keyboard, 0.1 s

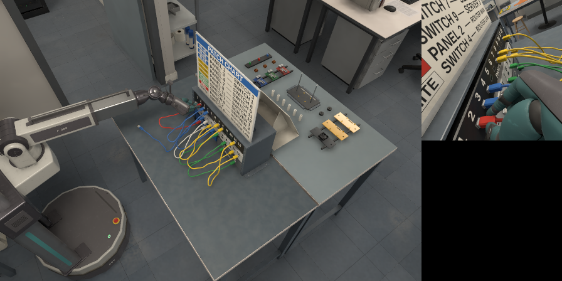R -75 1189 1117, 75 44 49, 49 13 -86, 0, tips 9 45 119, 16 65 123, 7 32 70, -8 29 64, -17 31 56. Base. Camera 1400, 0 80 59, 100 0 0

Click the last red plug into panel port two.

> a1 w2
